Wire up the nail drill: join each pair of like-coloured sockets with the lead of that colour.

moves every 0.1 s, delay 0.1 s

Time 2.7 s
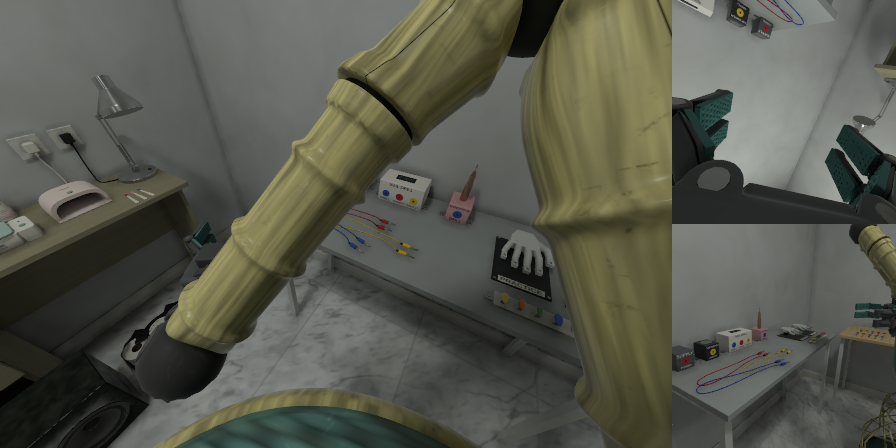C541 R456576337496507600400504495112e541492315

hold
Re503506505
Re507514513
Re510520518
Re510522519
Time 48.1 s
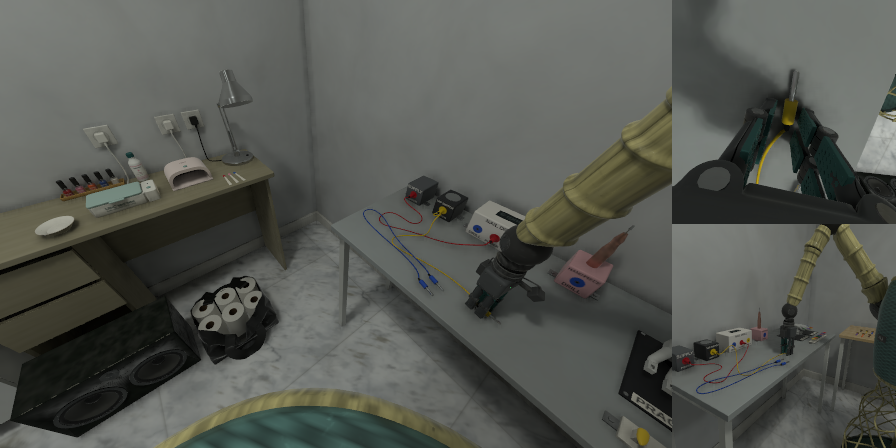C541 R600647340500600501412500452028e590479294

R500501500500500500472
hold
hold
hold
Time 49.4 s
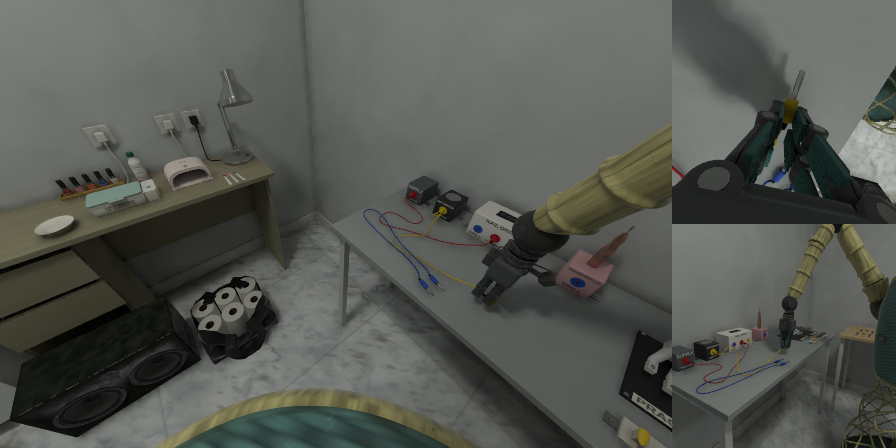C541 R601635344493599509429502429012e604474278

R510485517517473507500e564513458
R511490517519473505500e561520462
R513492517520474504500e561526463
R515496516521475503500e562534464
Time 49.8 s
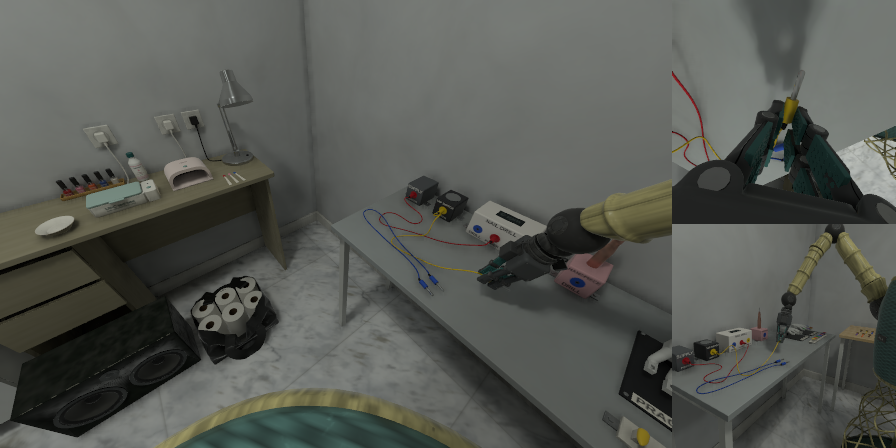C541 R605630351479594527458516411012e625479265

R516500515521477502500e562542464
R516503515521477500500e560548465
R517504515522477498500e555552468
R519507515519478494500e542546478
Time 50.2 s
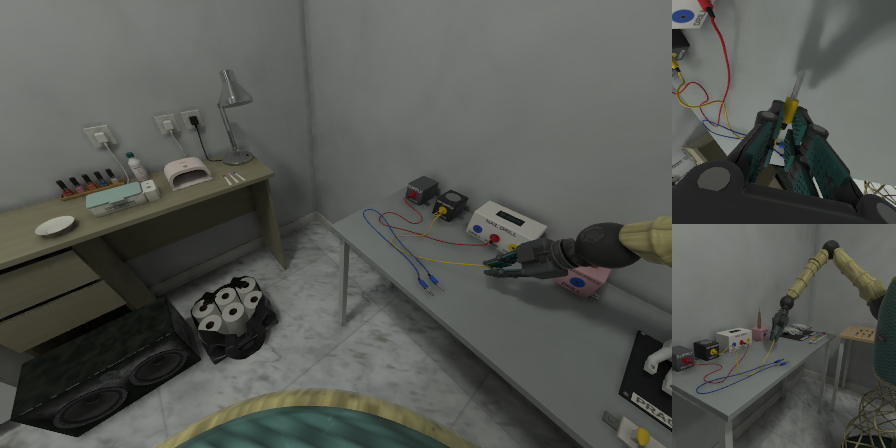C541 R612630358464582545490545411012e651496251

R520509516515478490500e530540488
R520511516513478488500e522535495
R521511516512479487500e518531498
R522511516510483488500e515528501
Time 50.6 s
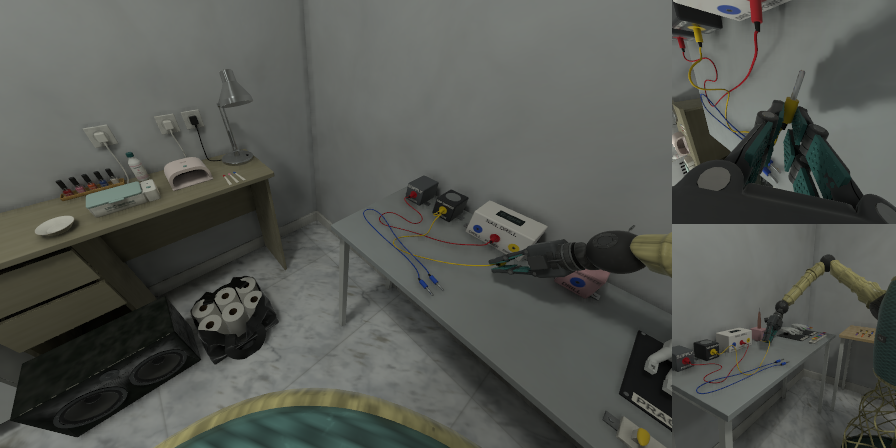C541 R621635364460576550527562426012e666514244

R522511516507486490500e513526502
R519508515505491494500e510521503
R515506512503496497500e506514504
R510503508e503508503
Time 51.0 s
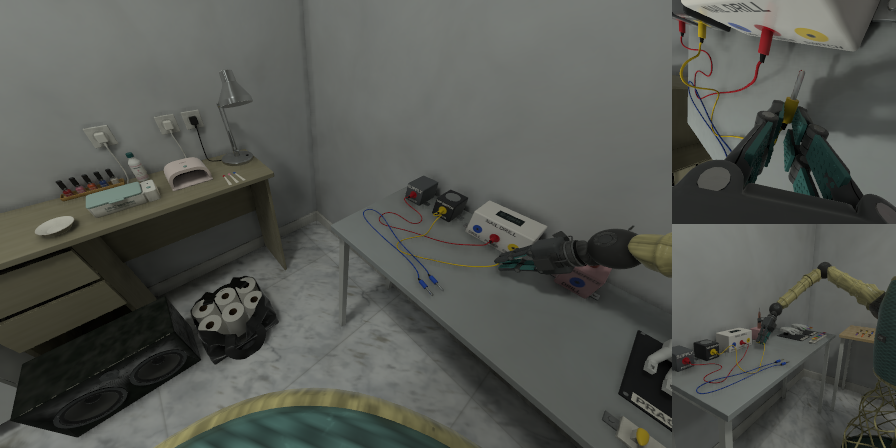C541 R630639371460576550547565439012e672526245

R506502505e501505502
R503500503e500502501
Re500500501
hold
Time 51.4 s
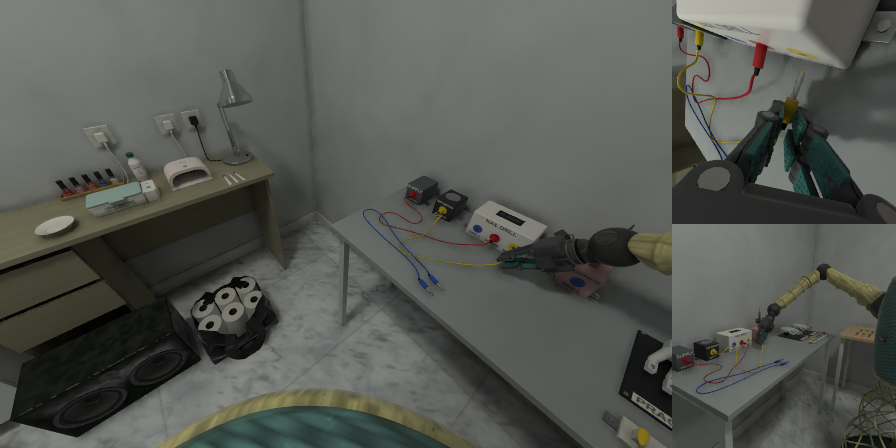C541 R633640373460576551547565440012e673528246

hold
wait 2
R499499501
R500499503
R501499504499500500500
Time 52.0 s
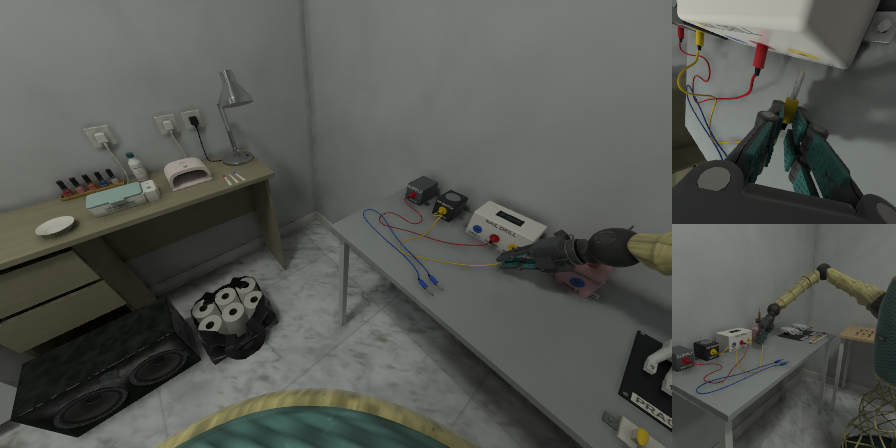C541 R633640373460576551547565440012e673528246

R502499504
R502499504
R503500503
R503500503
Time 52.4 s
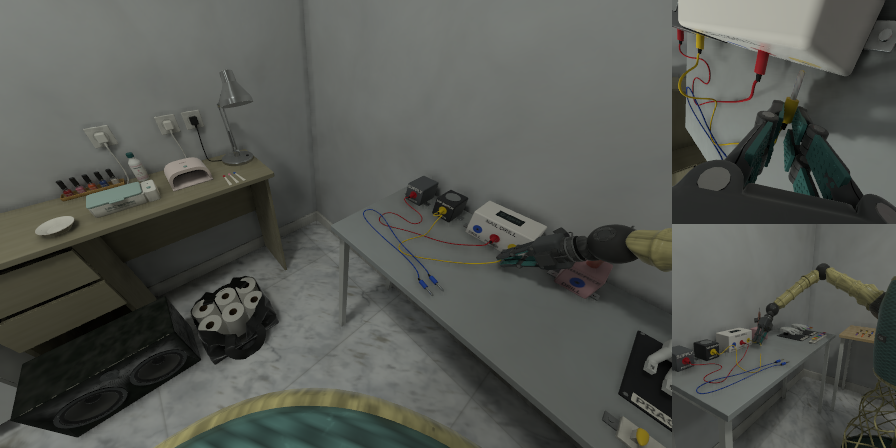C541 R634640375460577550547564439012e672528248

R503500503500500501500
R503499503
R504499503
R504499504
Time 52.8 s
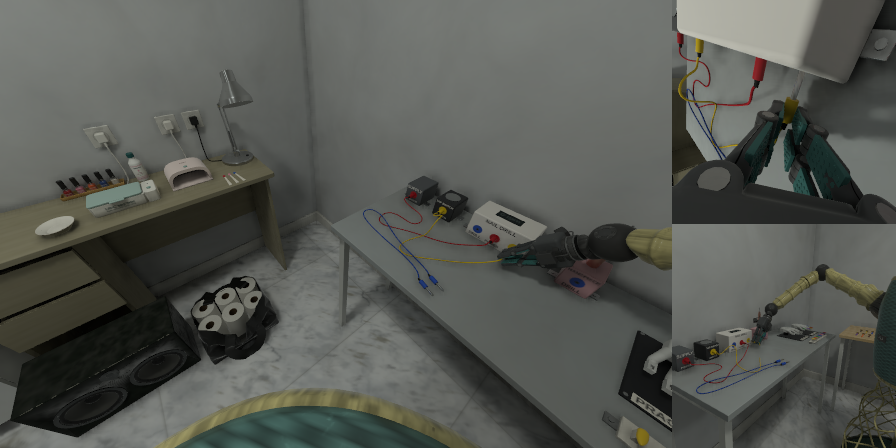C541 R635640376459577550547564439013e673530248

R504499503
R504500503
R504500503
R505500504
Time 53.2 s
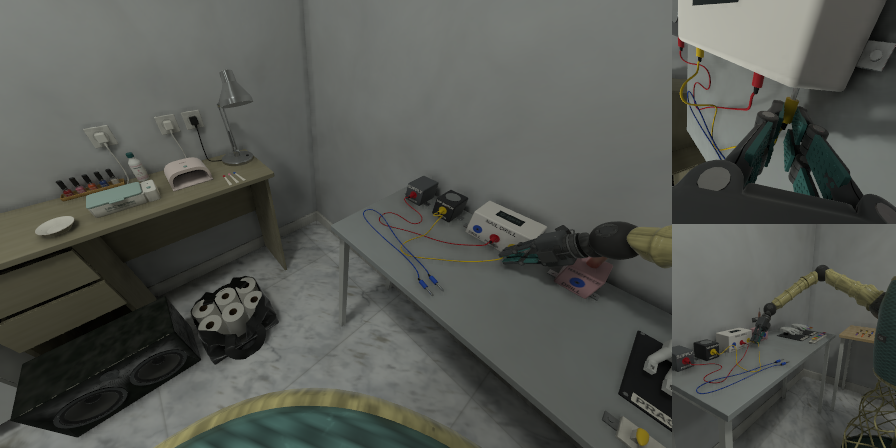C541 R637640378459576550547564439012e673531249

R506500505
R505500504
R505500504
R506500505
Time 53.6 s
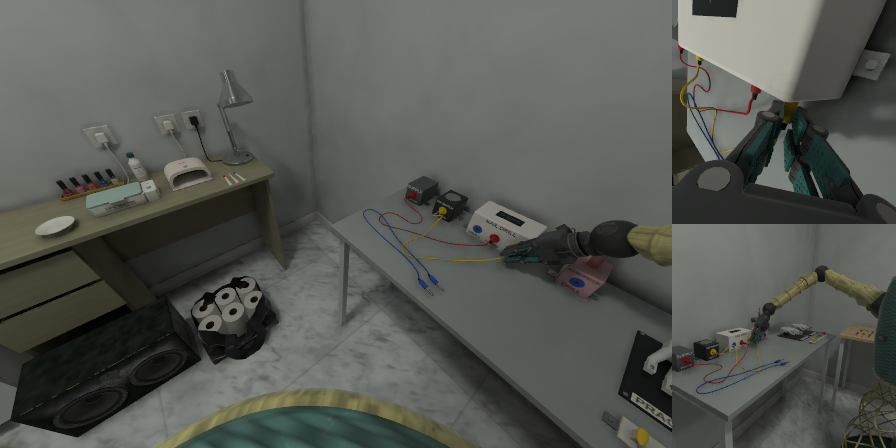C541 R639640379459576549547564439012e674532250

R507500506
R509500507
R510500508
R508500507501501499500
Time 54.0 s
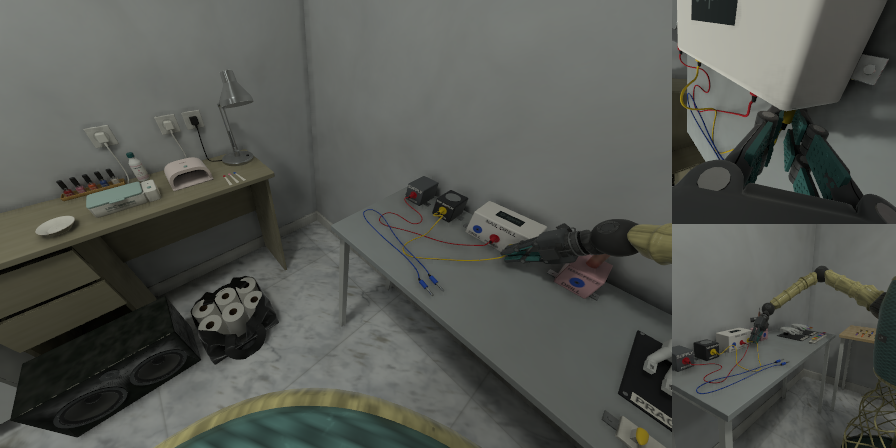C541 R640640380458577549547564439013e674533250

R506500505
R504500503
R502500502
R500499500
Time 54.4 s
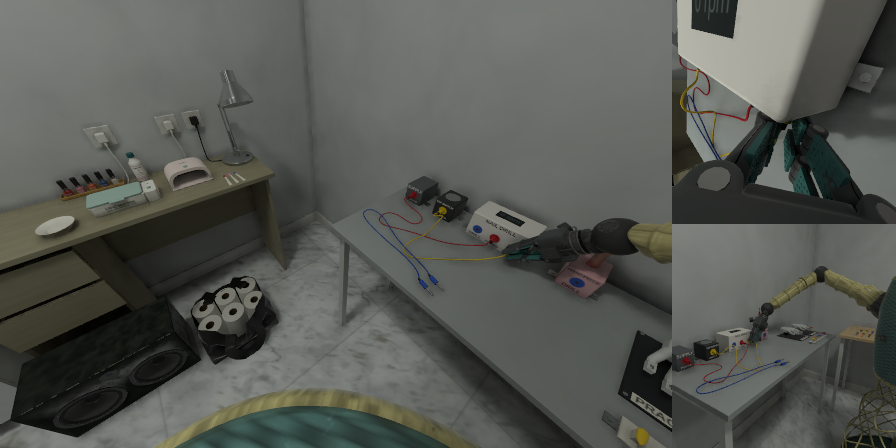C541 R641640381459577549547564440012e674533251

R499499499
R498499498
hold
hold
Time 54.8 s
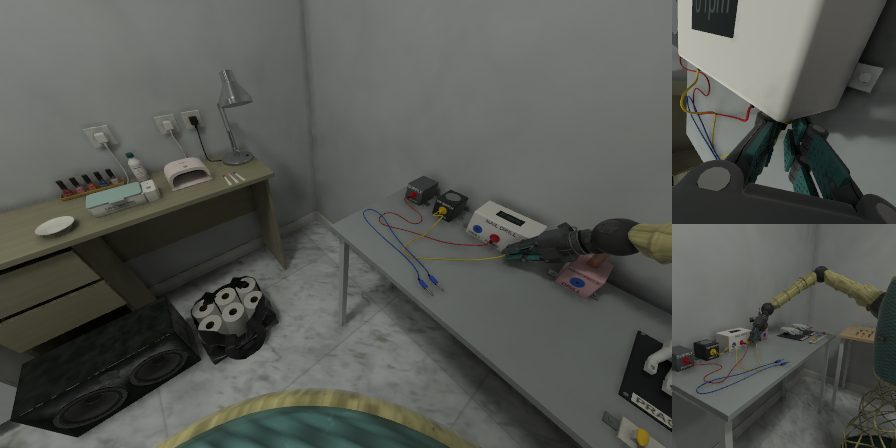C541 R641640381459576550547564440012e673533250

R498499499500500500515
R499499499
R500496497
R499493494
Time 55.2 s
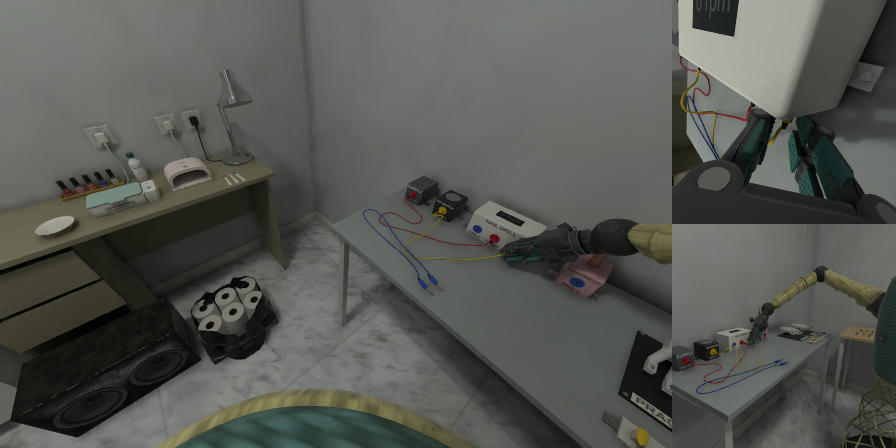C541 R641640380459576550547565440028e673532249

R495488488e500492487
R490484485e499489484
R483484484499501500500e496484487
R478486486498503501500e493480492
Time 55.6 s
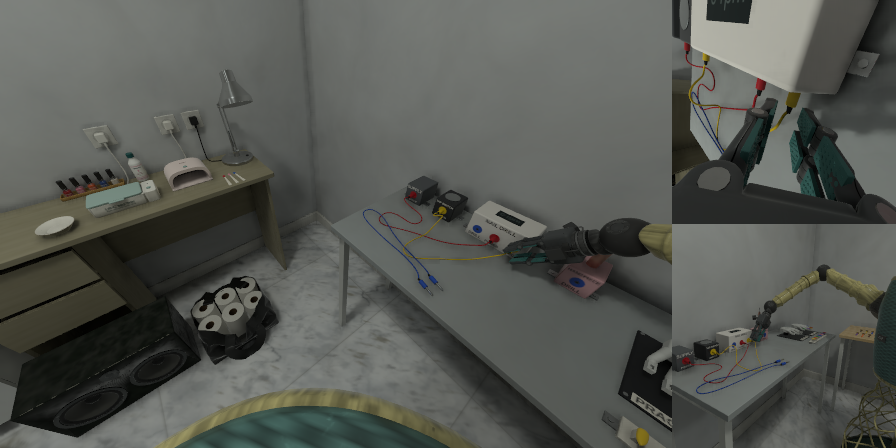C541 R639635376459576550547565440028e673529245

R475488489496507504500e489476498
R473490491494511508500
R471493492491516511500
R470495494489520513500
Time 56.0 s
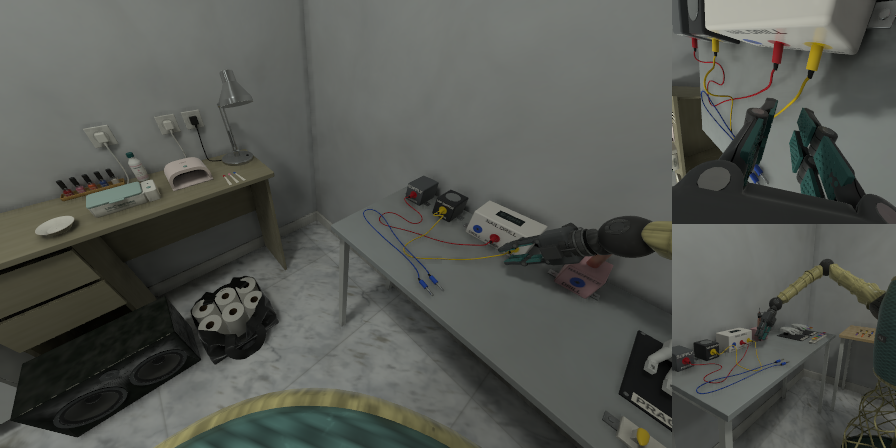C541 R628630371460576550536564432028e669519243

R470496496488521514500
R469497496488521514500
R470498497487522513500
R470499498485523510500
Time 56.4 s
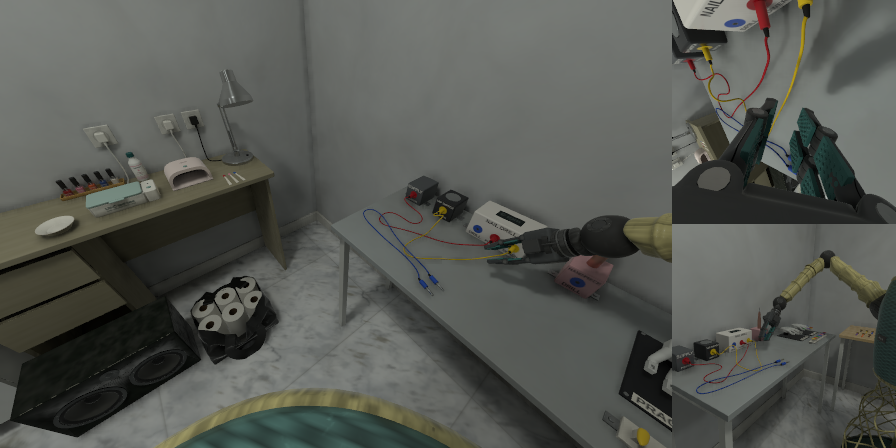C541 R613628368460577549494552415028e657504252

R469501498482523507500e455461535
R469501498480523505500e448462538
R470502498480523503500e440463540
R471503499481524501500e436468540
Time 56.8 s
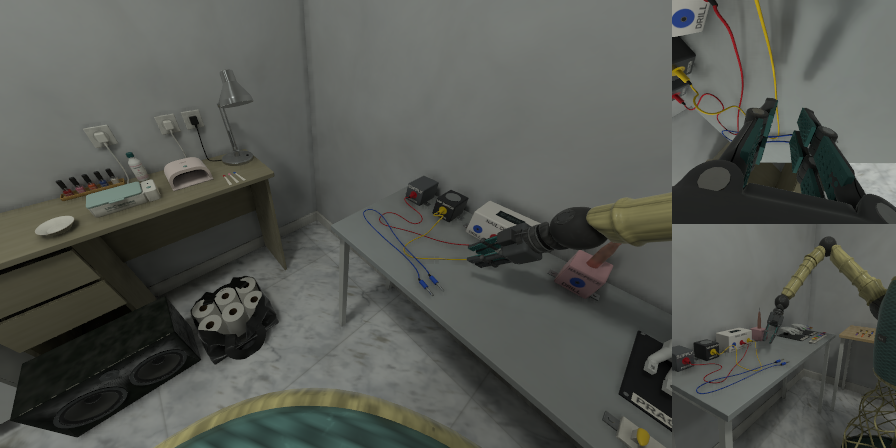C541 R600628367468586540458525413028e634488268

R472504500482524500500e434473539
R473504500483524499500e431477537
R475505499485523498500e427482535
R476506500486523498500
